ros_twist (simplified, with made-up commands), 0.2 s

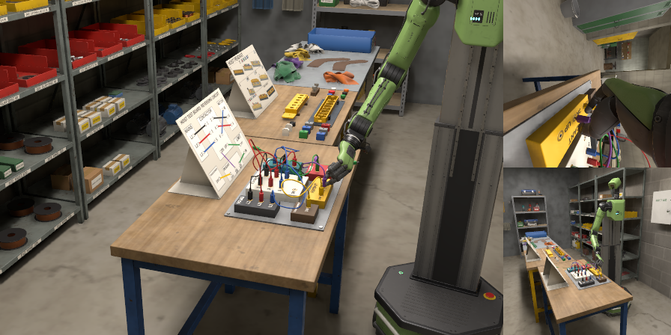R 447 -373 867, 38 -60 -71, 85 53 0, 13, tips 15 27 124, 15 66 125, 6 43 74, -10 40 66. Base. Camera 2150 201 1676, -82 -41 -40, -46 89 1

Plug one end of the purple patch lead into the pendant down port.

twist: {linear: {x: 0.007, y: -0.007, z: 0.000}, angular: {x: 0.00, y: 0.00, z: 0.00}}
gripper: {position: 0.013}
thumb: {thumb_x: 0.000, thumb_y: 0.000, thumb_z: 0.000}
index: {index_x: 0.000, index_y: 0.000, index_z: 0.000}
middle: {middle_x: 0.000, middle_y: 0.000, middle_z: 0.000}
ring: {ring_x: 0.000, ring_y: 0.000, ring_z: 0.000}
cmd_vel: {linear: {x: 0.000, y: 0.000}, angular: {z: 0.00}}
